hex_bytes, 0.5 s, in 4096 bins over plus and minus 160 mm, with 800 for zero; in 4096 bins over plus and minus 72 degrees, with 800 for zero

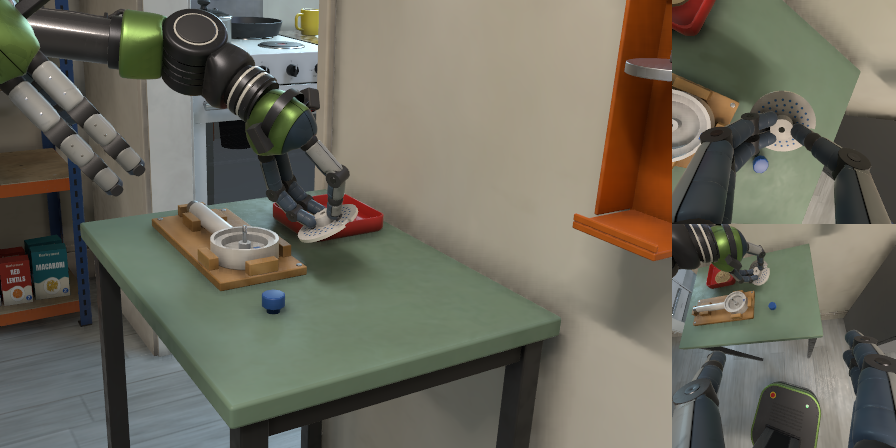R -203 165 663, 49 77 42, 53 13 -84, 126, tips 0 -75 146, 12 74 147, -12 74 147. L -6 302 896, 45 89 5, 73 -34 -60, 14, tips 0 16 144, 12 -16 146, -12 -15 145. Base. Camera 1256, 1 33 94, 100 -3 0

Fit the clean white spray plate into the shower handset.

8028008048008008000008008008008008008008008008007B73B371196567E90BFFF800800800800800800800800800800800800
